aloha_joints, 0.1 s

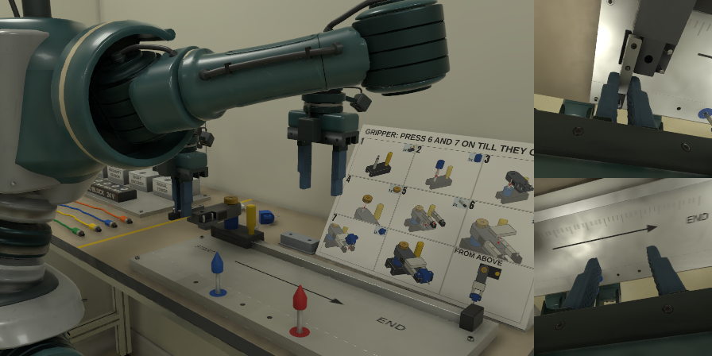R joints 117 67 -111 125 -78 88 55, 358 -268 182, -1 0 -100, 3 -100 0, 55. L joints 84 22 -94 125 82 -89 -76, 292 30 89, 0 0 -100, 1 -100 0, 11. Torso joints 405. Base. Camera -284 -775 388, 69 68 -23, 70 -71 0
[1.464, 0.378, -1.634, 2.182, 1.430, -1.549, -1.327, 0.10, 2.050, 1.168, -1.937, 2.186, -1.369, 1.535, 0.955, 0.50, 0.405, 0.000, 0.000, 0.000]

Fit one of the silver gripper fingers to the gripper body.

[1.450, 0.377, -1.650, 2.177, 1.407, -1.538, -1.329, 0.00, 2.050, 1.168, -1.937, 2.186, -1.369, 1.535, 0.955, 0.50, 0.405, 0.000, 0.000, 0.000]
